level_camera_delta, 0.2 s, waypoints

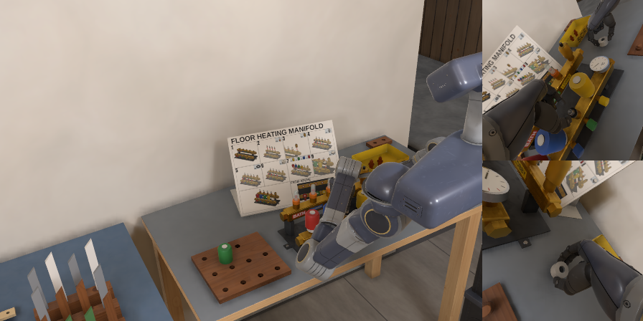R 535 1115 1606, 0 100 0, -84 1 55, 28, tips 15 26 124, 23 69 125, 6 68 125, -10 40 60, -21 40 54. L 290 1017 1400, 0 100 0, -6 0 -100, 13, tips 15 -27 124, 15 -67 125, 6 -43 72, -10 -41 64, -22 -40 58. Base. Camera 1129, -3 51 86, 100 7 0

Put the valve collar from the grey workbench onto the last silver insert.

R497462495500500500485t501519495i499491498m500490497r500501498l500501498 L490463497500500500499t500500500i500500500m500500501r500500501 B500500500
